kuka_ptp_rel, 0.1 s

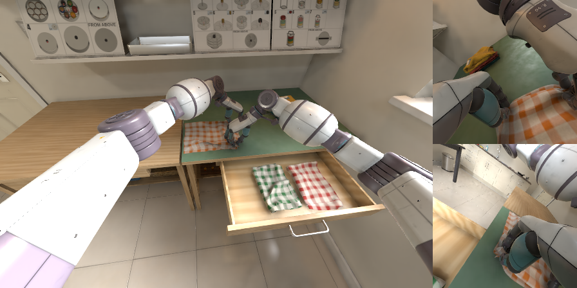R joints 82 46 -51 91 97 -74 -56, 734 -187 800, 0 7 -100, 4 100 7, 2, tips 22 48 151, 30 69 153, 6 72 153. L joints 108 -1 -80 40 101 -62 -53, 890 -208 800, 0 2 -100, -7 100 2, 0, tips 22 -53 150, 30 -72 154, 6 -71 153. Torso joints 372. Base. Head -9 46. Camera 233 -13 1324, 69 -10 -72, -15 -99 0

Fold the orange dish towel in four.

R: PTP_REL {A1 0.14, A2 0.14, A3 0.13, A4 0.37, A5 0.06, A6 -0.16, A7 0.34}
R: GRIP(0.0)
L: PTP_REL {A1 0.20, A2 0.27, A3 0.04, A4 0.64, A5 -0.12, A6 -0.11, A7 0.48}
